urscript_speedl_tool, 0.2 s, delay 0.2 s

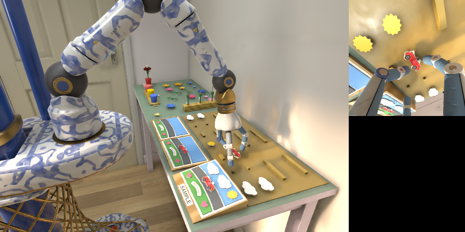R 186 446 618, 14 98 -13, 72 -19 -67, 74, tips 0 -1 142, 39 23 147, -77 45 138. Base. Camera 470, -1 44 90, 100 3 0

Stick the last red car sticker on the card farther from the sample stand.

speedl(in_tool([0.000, -0.001, 0.005, 0.00, 0.00, 0.00]), a=5)
rq_move(113)
set_thumb([0.000, 0.001, 0.006])
set_index([0.000, 0.000, 0.000])
set_middle([0.006, 0.000, 0.004])
set_base([0.000, 0.000, 0.00])
